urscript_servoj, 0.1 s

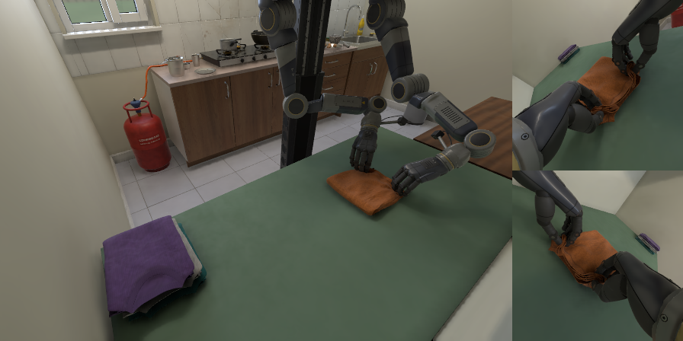R joints -33 25 -44 67 -30 -101 114, 406 49 817, 23 -7 -97, 72 -66 21, 0, tips 17 46 120, 21 61 125, 4 62 124, -12 59 121, -28 61 109. L joints 7 47 -10 26 55 -89 -105, 530 96 817, -11 -21 -97, 10 97 -22, 1, tips 16 -44 120, 21 -60 124, 4 -59 123, -13 -57 121, -27 -60 109. Torso joints 658. Base. Camera 993 -501 1354, -77 17 -61, 23 97 -2
servoj([-0.5678, 0.4306, -0.7722, 1.1630, -0.5293, -1.7640, 1.9850]) # right
rq_move(254) # right
set_thumb([0.017, 0.046, 0.120]) # right
set_index([0.021, 0.061, 0.125]) # right
set_middle([0.004, 0.062, 0.124]) # right
set_ring([-0.012, 0.059, 0.121]) # right
set_little([-0.028, 0.061, 0.109]) # right
servoj([0.1183, 0.8230, -0.1671, 0.4609, 0.9658, -1.5546, -1.8283]) # left
rq_move(254) # left
set_thumb([0.016, -0.044, 0.120]) # left
set_index([0.021, -0.060, 0.124]) # left
set_middle([0.004, -0.059, 0.123]) # left
set_ring([-0.013, -0.057, 0.121]) # left
set_little([-0.027, -0.060, 0.109]) # left
set_torso([0.658])
set_base([0.000, 0.000, 0.0000])

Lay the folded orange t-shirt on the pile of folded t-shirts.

servoj([-0.5588, 0.4249, -0.7727, 1.1628, -0.5332, -1.7553, 1.9821]) # right
rq_move(255) # right
set_thumb([0.018, 0.063, 0.112]) # right
set_index([0.020, 0.046, 0.120]) # right
set_middle([0.004, 0.057, 0.122]) # right
set_ring([-0.012, 0.058, 0.121]) # right
servoj([0.1140, 0.8208, -0.1655, 0.4527, 0.9658, -1.5464, -1.8340]) # left
rq_move(255) # left
set_thumb([0.018, -0.062, 0.112]) # left
set_index([0.020, -0.046, 0.120]) # left
set_middle([0.005, -0.054, 0.122]) # left
set_ring([-0.013, -0.056, 0.121]) # left
set_little([-0.027, -0.058, 0.109]) # left
